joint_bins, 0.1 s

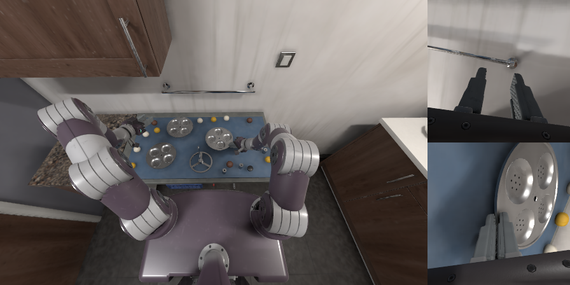R joints 8 49 63 49 98 38 -63, 524 -119 900, 42 55 -73, 43 59 69, 6. L joints 41 35 29 96 -70 -62 21, 541 364 1149, 88 -33 -33, 34 94 -1, 36. Torso joints 872. Base. Head 0 57. Camera 12 1 1734, 54 0 -84, 0 -100 0

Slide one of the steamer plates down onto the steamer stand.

128 125 129 130 128 128 128 0 128 128 128 128 128 128 128 99 128 128 128 128 128 128
